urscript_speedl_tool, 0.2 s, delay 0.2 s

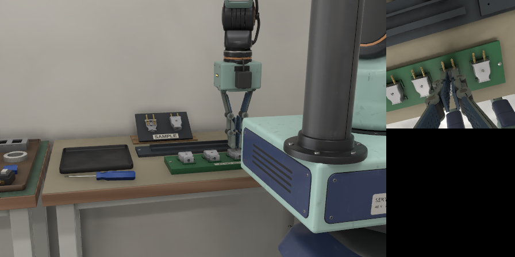R 102 272 969, 1 100 0, 97 -1 24, 5. Base. Camera 1179, 0 25 97, 100 -1 0

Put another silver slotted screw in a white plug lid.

speedl(in_tool([-0.001, 0.000, 0.010, 0.00, 0.00, 0.00]), a=5)
rq_move(255)
set_base([0.000, 0.000, 0.00])
